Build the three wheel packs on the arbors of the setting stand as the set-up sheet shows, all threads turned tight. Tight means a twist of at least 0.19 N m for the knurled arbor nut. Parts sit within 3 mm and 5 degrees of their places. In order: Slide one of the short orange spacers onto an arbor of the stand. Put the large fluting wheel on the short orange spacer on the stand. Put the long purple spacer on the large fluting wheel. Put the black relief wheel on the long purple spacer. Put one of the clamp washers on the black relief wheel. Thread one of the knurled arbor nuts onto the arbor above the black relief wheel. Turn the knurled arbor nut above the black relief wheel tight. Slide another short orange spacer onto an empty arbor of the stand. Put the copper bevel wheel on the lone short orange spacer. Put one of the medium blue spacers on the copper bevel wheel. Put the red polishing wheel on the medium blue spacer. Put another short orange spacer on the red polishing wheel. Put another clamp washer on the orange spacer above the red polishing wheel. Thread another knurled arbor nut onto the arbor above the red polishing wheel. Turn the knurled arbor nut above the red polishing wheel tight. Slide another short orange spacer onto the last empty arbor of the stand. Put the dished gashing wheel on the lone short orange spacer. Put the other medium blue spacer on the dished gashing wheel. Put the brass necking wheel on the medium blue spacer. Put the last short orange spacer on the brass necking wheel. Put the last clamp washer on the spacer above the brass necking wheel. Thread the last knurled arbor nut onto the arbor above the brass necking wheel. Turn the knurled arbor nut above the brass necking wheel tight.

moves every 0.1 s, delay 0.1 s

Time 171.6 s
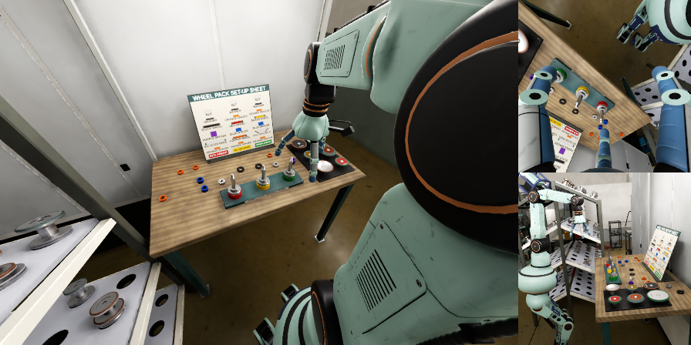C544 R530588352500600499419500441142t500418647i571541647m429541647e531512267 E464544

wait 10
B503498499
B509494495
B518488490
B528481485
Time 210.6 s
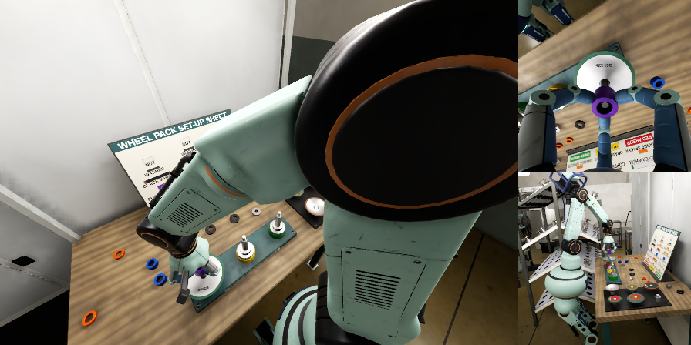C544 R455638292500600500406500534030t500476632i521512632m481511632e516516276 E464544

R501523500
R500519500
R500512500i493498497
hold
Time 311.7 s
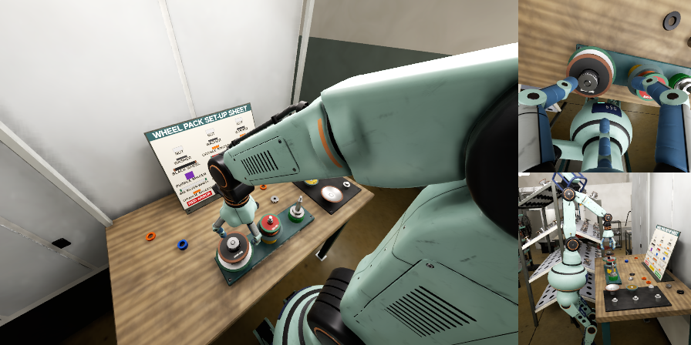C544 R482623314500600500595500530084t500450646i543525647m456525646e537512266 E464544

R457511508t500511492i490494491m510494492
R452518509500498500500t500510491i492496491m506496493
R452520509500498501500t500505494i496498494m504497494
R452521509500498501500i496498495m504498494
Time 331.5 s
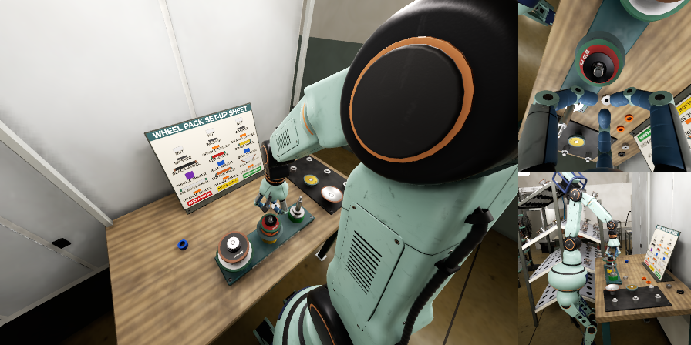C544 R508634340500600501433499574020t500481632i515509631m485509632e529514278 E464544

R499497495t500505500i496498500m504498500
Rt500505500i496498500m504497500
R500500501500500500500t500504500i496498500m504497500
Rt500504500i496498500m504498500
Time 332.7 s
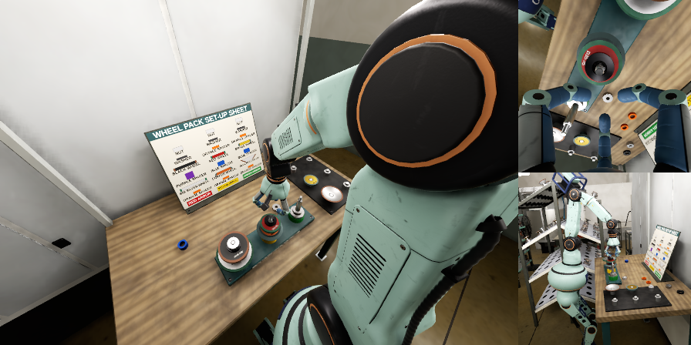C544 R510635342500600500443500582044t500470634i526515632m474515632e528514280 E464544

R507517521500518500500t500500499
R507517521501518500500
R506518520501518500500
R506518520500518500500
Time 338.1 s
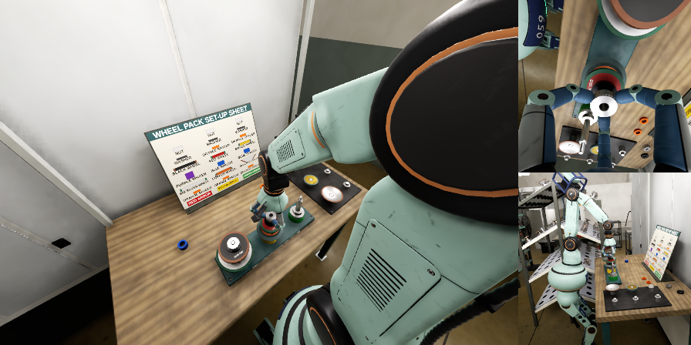C544 R507636331499600500456500590033t500474632i521512632m479512632e530513273 E464544

R500506500
hold
hold
hold
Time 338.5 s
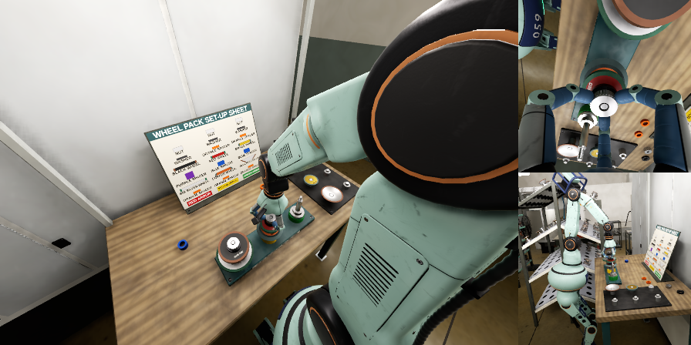C544 R507639331499600500456500590033t500474632i521512632m479512632e529513275 E464544

R501488501
R502478505500501500500
R508486520500504500500
R515501537500507500500m503497498
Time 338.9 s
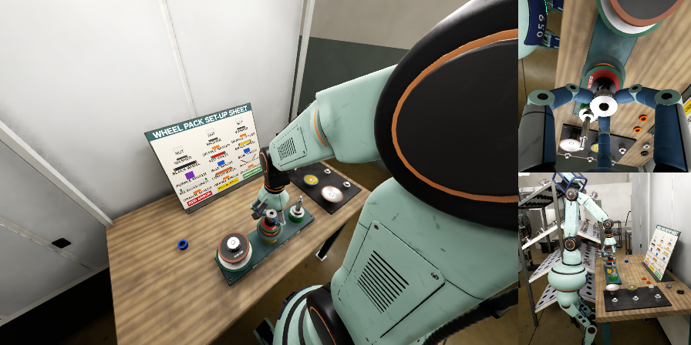C544 R508633333499600500457500590033t500474632i521512632m479511632e531513272 E464544

R518510546500509500500
R518513547500509499500
R519513546501509499500
R519513546501509500500
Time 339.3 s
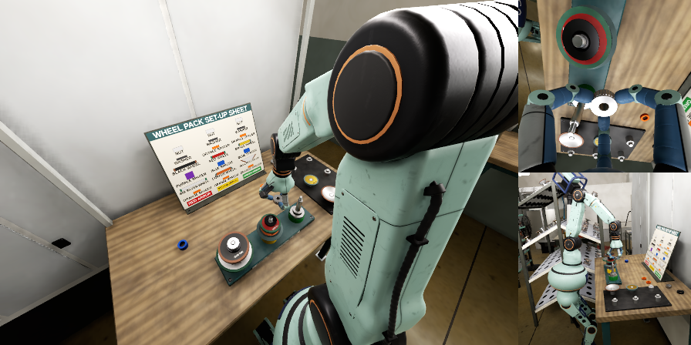C544 R515637352499600499469501595033t500474632i521512632m479511632e527516287 E464544

R519514546501509500500
R518514546501509499500
R518514546501509499500
R518514546501508500500
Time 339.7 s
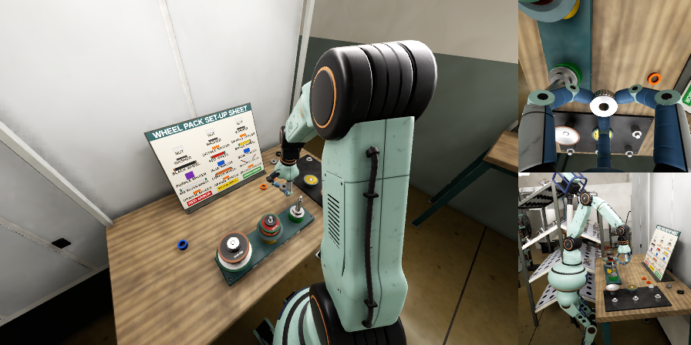C544 R523643372499600499482501598033t500474632i521512632m479511632e527523305 E464544

R519514547501508500500
R519514546501509499500
R518513546501509499500
R518513546501509500500
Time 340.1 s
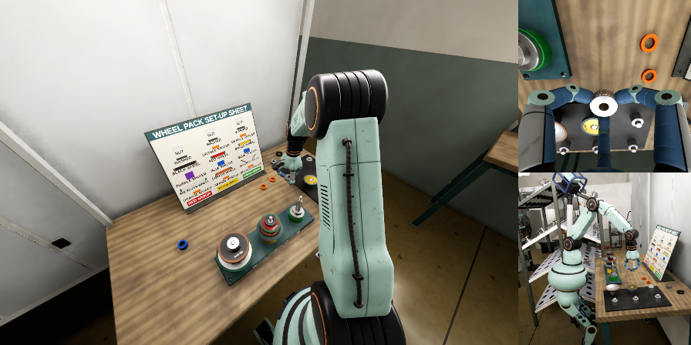C544 R531649393500600499496501600033t500474632i521512632m479511632e530534321 E464544

R518514546501509500500
R518514545501509500500
R517514544501508500500
R516514541501508500500
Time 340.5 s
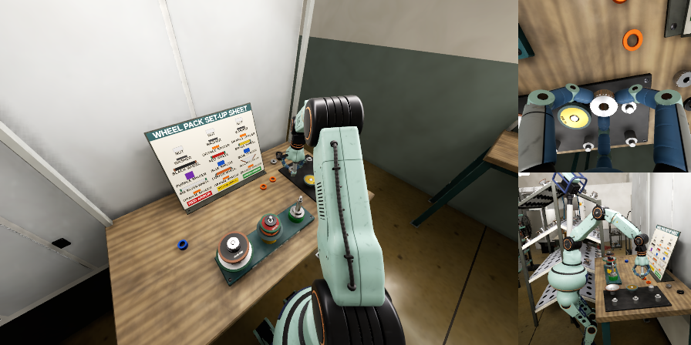C544 R539655413499600499509501600033t500474632i521512632m479511632e534549336 E464544

R512513531501506499500
R507512520501503499500
R503511509501502500500
R501509503
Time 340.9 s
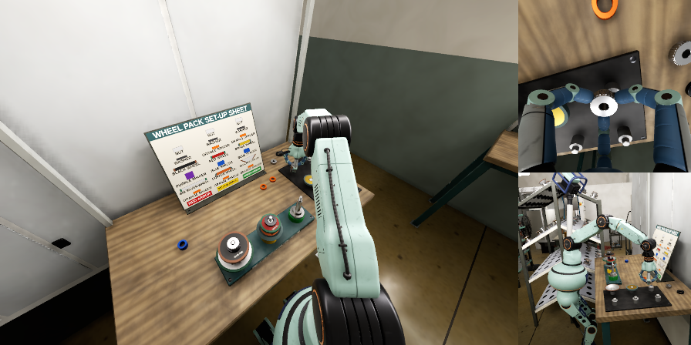C544 R544661425500600499517501599033t500474632i521512632m479511632e538563345 E464544

R500504500501500500500
hold
hold
R500500500
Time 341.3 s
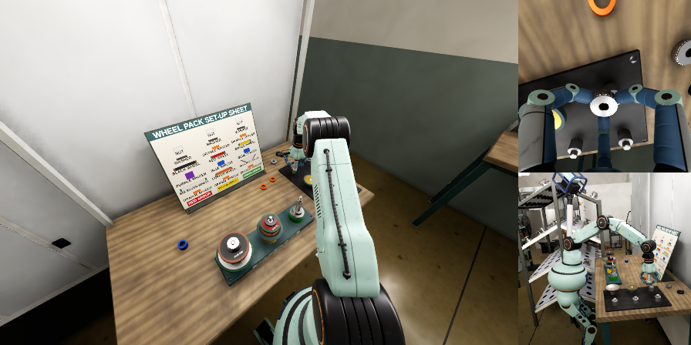C544 R544663425500600500517500599033t500474632i521512632m479511632e538565346 E464544

Ri497497498m503498499
Rt500501500i499499500m501499500
Rt500499500i501501500m499500500
Rt500497500i503502500m497502500
R500500500t500495500i504502499m496503499
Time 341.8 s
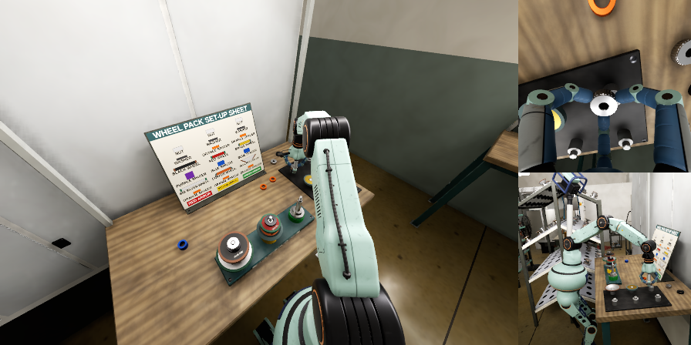C544 R544663425500600500517500599036t500473633i522513632m478512632e538565346 E464544

Rt500491506i513507511m487508511
Rt500485510
Rt500490508i508505508
Rt500496504m498502502
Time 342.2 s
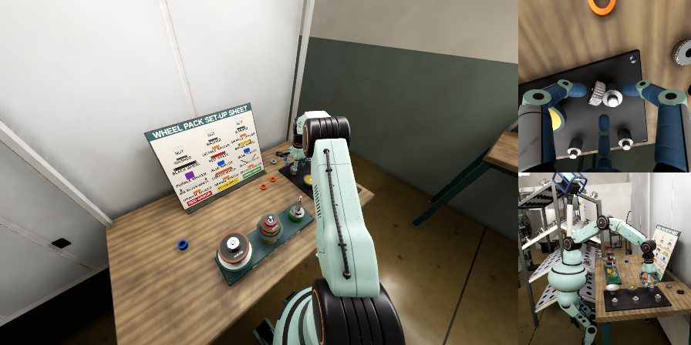C544 R544663425500600500517500599063t500460641i535519642m465519642e538565346 E464544

Rt500498502
Rt500501500
hold
hold
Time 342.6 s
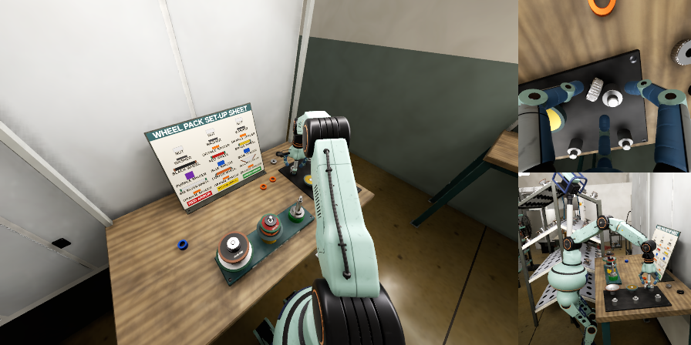C544 R544663425500600500517500599066t500458643i535520643m465520643e538565346 E464544

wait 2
R500499500
R500498500
R500497500
R500497500
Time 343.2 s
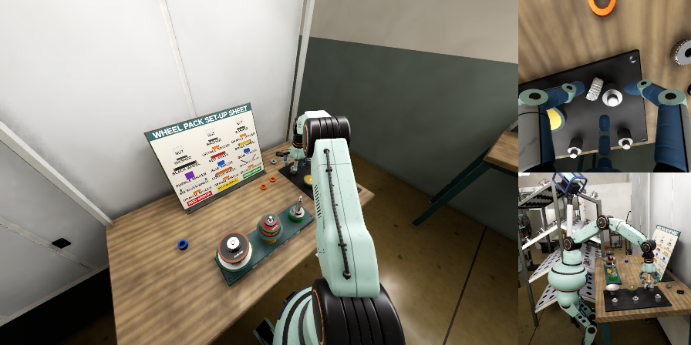C544 R544662425500600500517500599066t500459643i535520643m465520643e538564346 E464544

R500493500
R500488500
R500484500
R500483500
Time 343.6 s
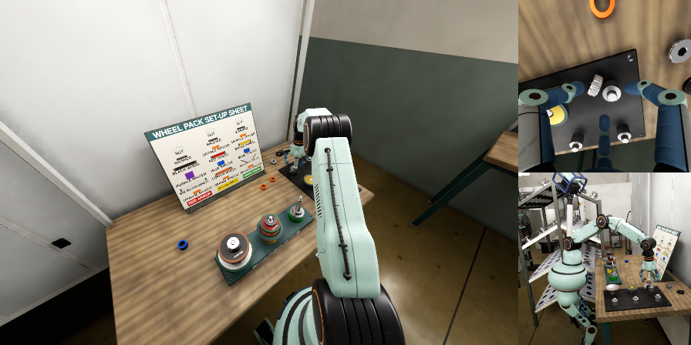C544 R544658425500600500517500599066t500459643i535520643m465520643e538563345 E464544

R500488500
hold
hold
hold
hold
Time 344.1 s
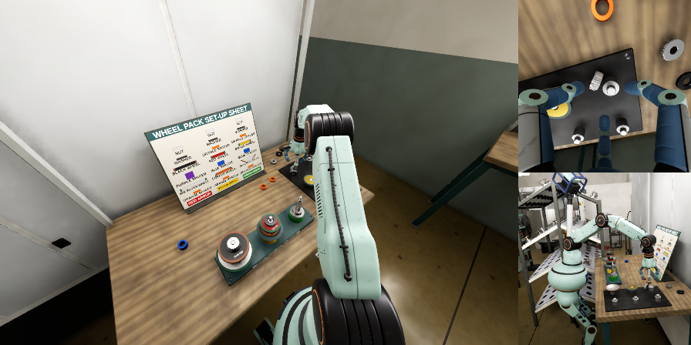C544 R544654425500600500517500599066t500459643i535520643m465520643e538561344 E464544

R502496510505500499500t500494504i505503504m495503504
R504492519509500498500t500482504i516509504m484509504
R504491522510500498500t500472502i524514502m476514502
R504491523511500498500t500478500i519511500
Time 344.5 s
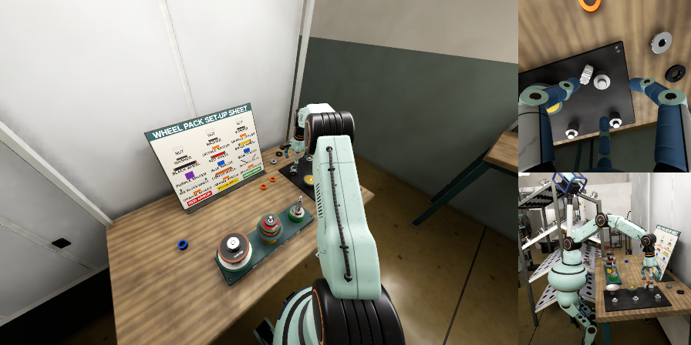C544 R545652431502600509517491598090t500447647i546526647m454526647e538560344 E464544

R504491523511500498500m489507499
R504491521510500499500
R502495513506500499500
hold
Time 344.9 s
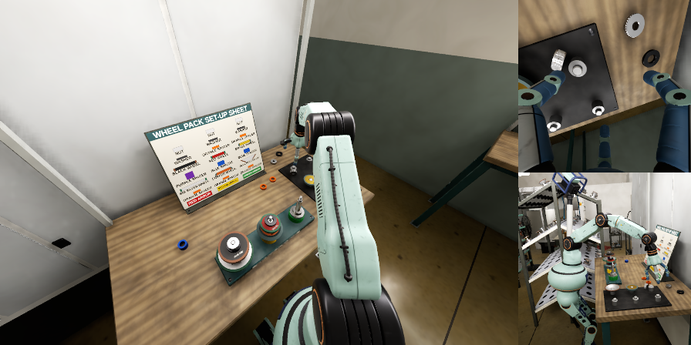C544 R547648440504597523517477596124t500430647i560535647m440535646e538560344 E464544

R500500500
hold
hold
hold
hold
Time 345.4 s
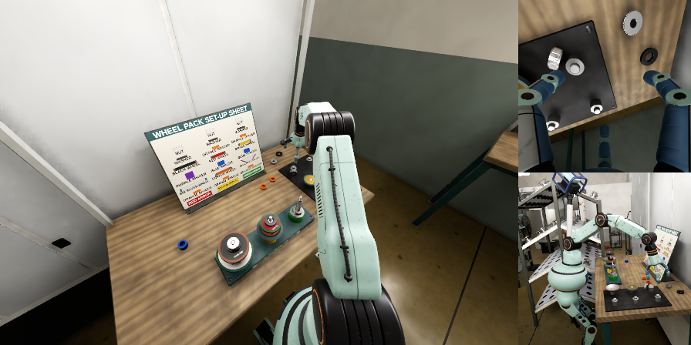C544 R547648441504597524516476596124t500429647i560535646m439535646e538560344 E464544

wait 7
R500505500
R500510500
R500512500
R500511500
R500511500
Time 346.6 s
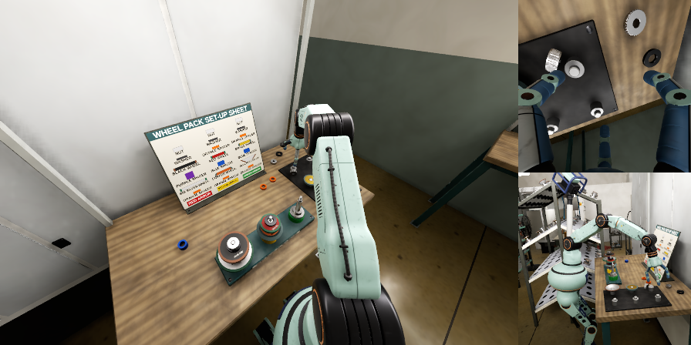C544 R547652441504597524516476596124t500429647i560535646m439535646e538562345 E464544

R500510500
R499505496
R499501493
R499499491
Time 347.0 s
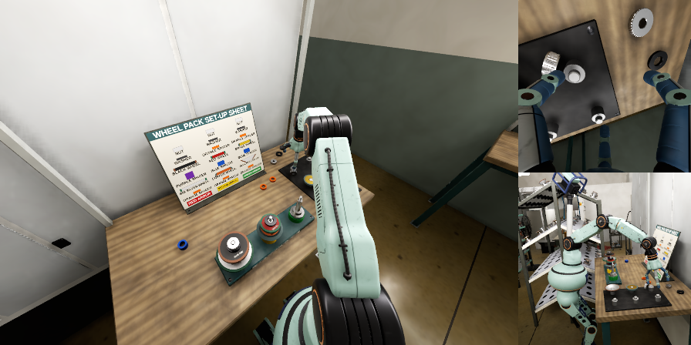C544 R547656440504597524516476596124t500429647i560535646m439535646e538562345 E464544

R499499490
R499499491
R499499492
R499500492
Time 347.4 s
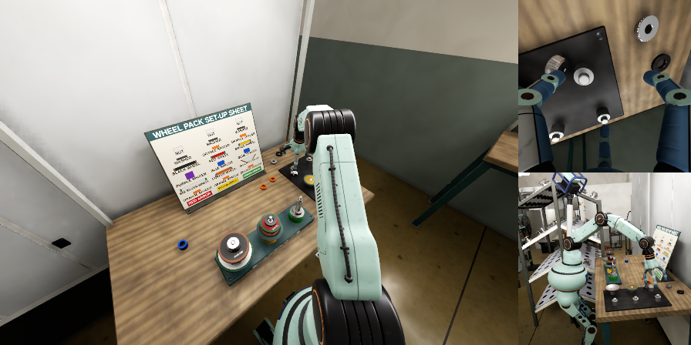C544 R546655436504597524516476596124t500430647i560535646m439535646e538558343 E464544

R499500493
R500500496
R500501498
hold
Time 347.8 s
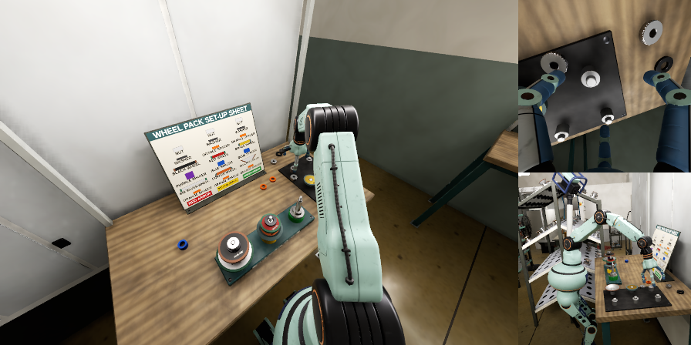C544 R546655433504597524516476596124t500430647i560535646m439535646e537556341 E464544

hold
R500494500t500507500i494497500m506496500
R500488500t500513500i489494500m511493500
R500485500i489494500m511493500
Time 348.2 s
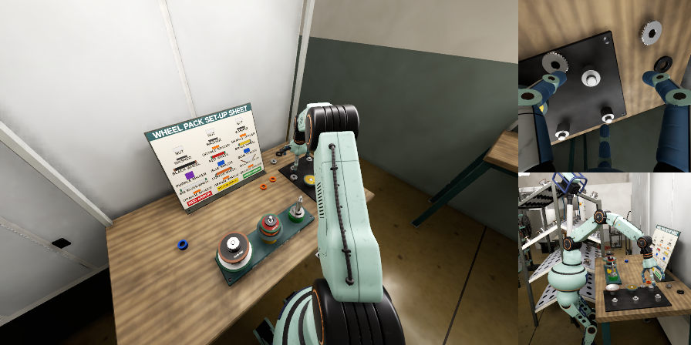C544 R546654433504597524516476596117t500434647i557533646m443533646e537555341 E464544

R500487499t500507500i489494500m511494500
R498497488496503501500t500504500i489494500m511494500
R496508477491505502500t500504500i489494500m511494500
R495512473490506503500t500506500i490494496m511494496
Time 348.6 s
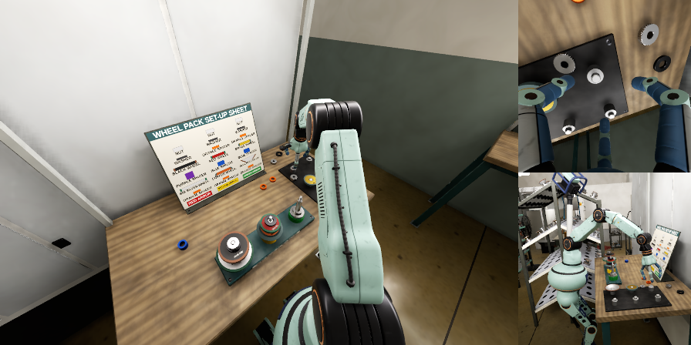C544 R545651429504598520519480596088t500444647i543525646m457525646e537552339 E464544

R495512472490506503500t500508500i490494491m510494491
R495512472489506503500t500509500i489494487m510494487
R496512474490505502500t500512494i496498494m504498494
R498508484493503501500t500512491i497498495m503498495
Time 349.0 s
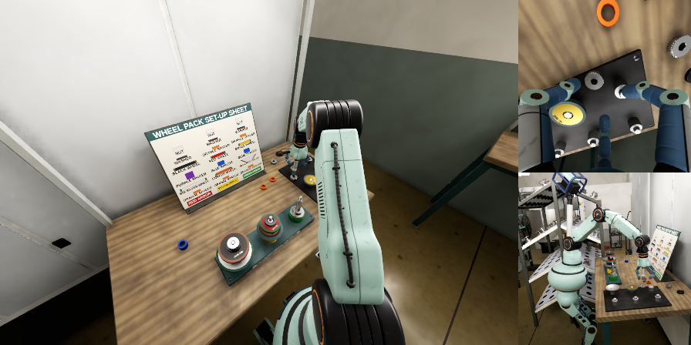C544 R543656417501600504529496596060t500454646i529517636m471517636e536552338 E464544

R499502495t500511488
Rt500509494i496497497m504497497
Rt500510500i488493494m512493494
Rt500498502i501500500m500501500
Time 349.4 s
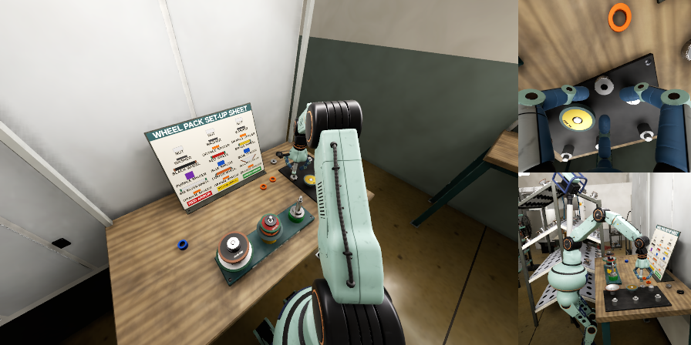C544 R543657414500600500530500595045t500469635i526515632m474515632e536552339 E464544

Rt500498496i504502501m496502501
R500501500t500497495
R501507500500501501500t500500497
R502512501
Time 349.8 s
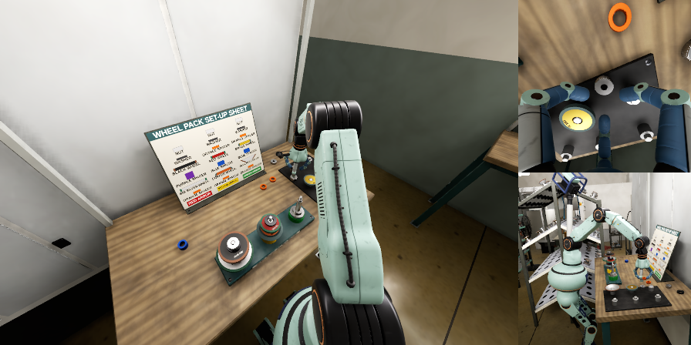C544 R542658414500600500530500595047t500468633i527515632m473515632e536552339 E464544

R502509501
hold
hold
hold
R500520500t500504500i496498500m504498500
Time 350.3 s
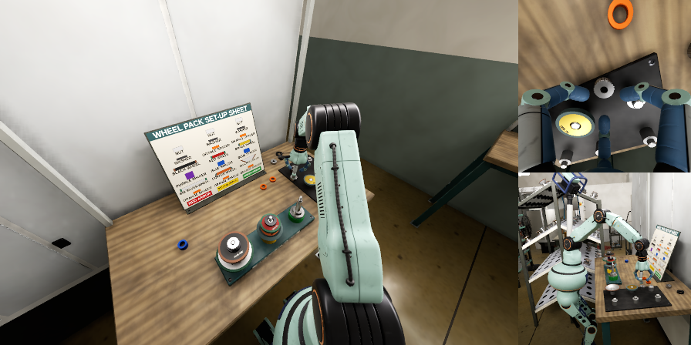C544 R543661414499600500531500595048t500468633i528516632m472516632e537554340 E464544

R500537500
R500529500i496498500m504498500
R500511500t500506500i496498500m504498500
R499503499t500506500i496498500m504498500
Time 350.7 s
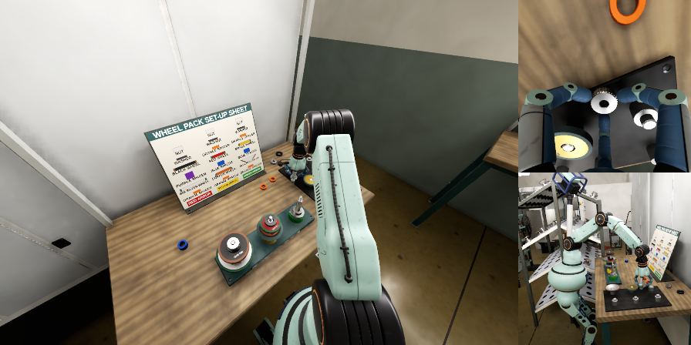C544 R543671414499600500531501595040t500472633i524514632m476514632e537559343 E464544

R500501500t500500499i496498501m504498501
Rt500499500i500499500m501500500
Rt500502499i497498498m503498498
Rt500505498i494497496m505497496
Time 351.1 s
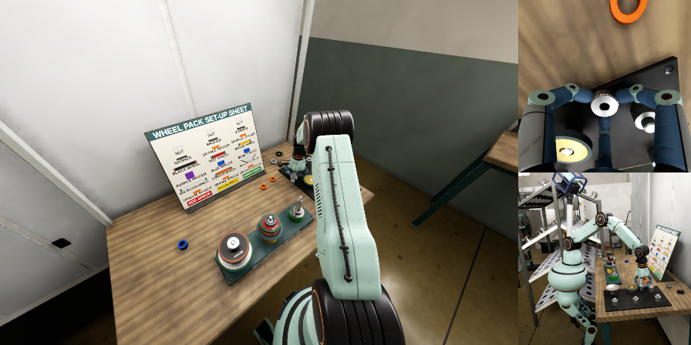C544 R543672414499600500531500595035t500473633i522513633m478512633e537559343 E464544

hold
R499498499500499500500
R498488497501495500500
R496476492501491500500i495496497
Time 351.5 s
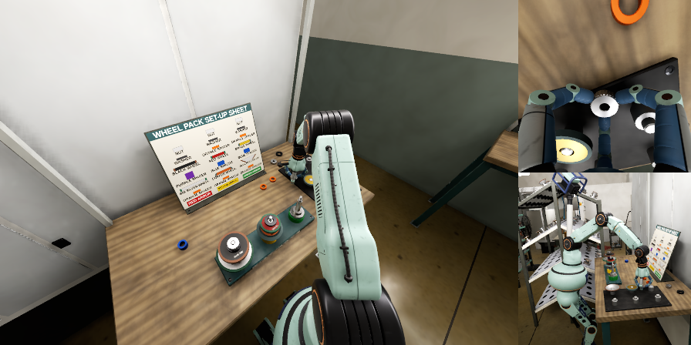C544 R543671413499600500529500596033t500475632i521513632m479512632e537559343 E464544

R492471481500487500500
R487470471499484500500
R484473465500482500500
R483477462500482500500
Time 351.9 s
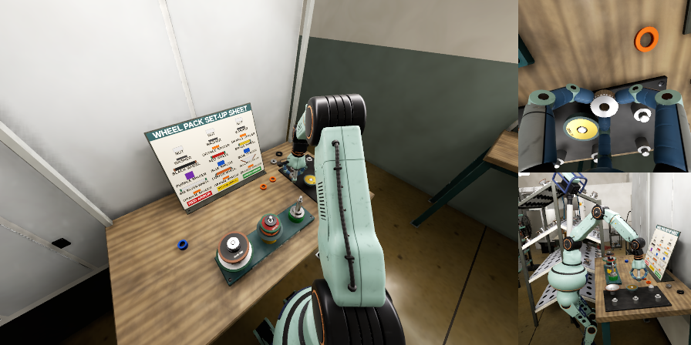C544 R539659404499600501509499600033t500475632i521512632m479512632e535548335 E464544

R483481461499482499500
R482482460499482499500
R482482460499482500500
R482481460499481500500
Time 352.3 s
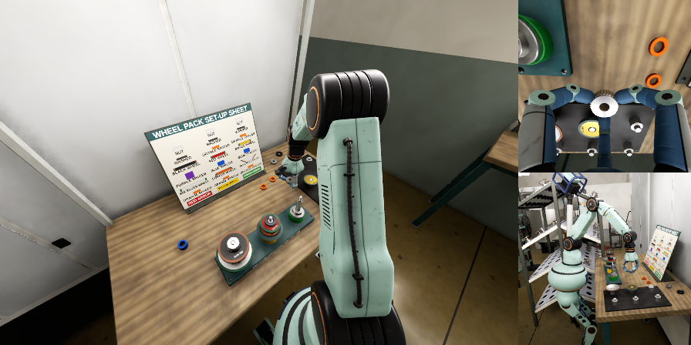C544 R531651386500600501481499598033t500475632i521512632m479512632e531534321 E464544

R482482460499481500500
R482482460499482500500
R482482461499482500500
R482482460499482500500
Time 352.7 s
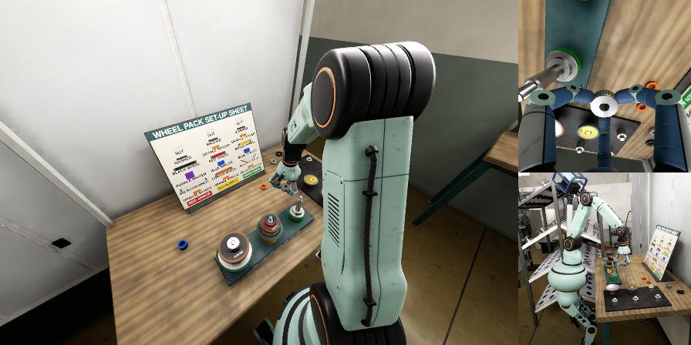C544 R523643369500600501454499589033t500475632i521512632m479512632e528524306 E464544

R483482460499482500500
R482482460499482500500
R481482460499482500500
R482482460500482500500
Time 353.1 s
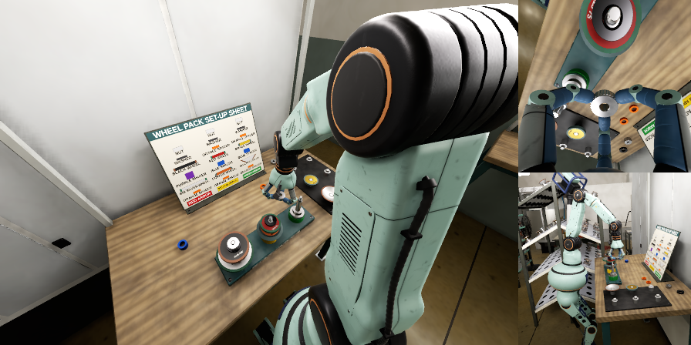C544 R516635351500600501432499573033t500475632i521512632m479512632e527517289 E464544

R482485460500482500500
R482490461499482500500
R486500471498486500500m504496498
R491508482499491501500
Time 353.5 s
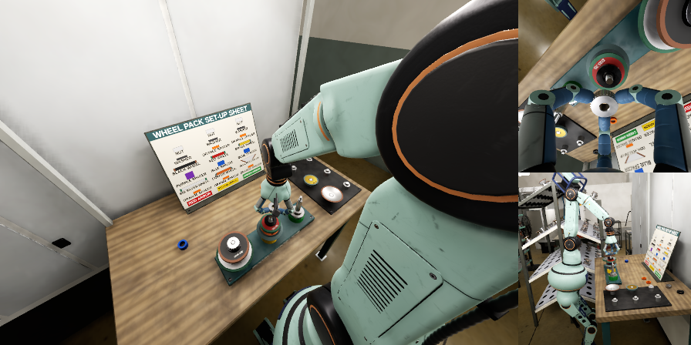C544 R508630334500600501415499552033t500475632i521512632m479512632e531513272 E464544

R496507492499496501500
hold
hold
hold
R500505501
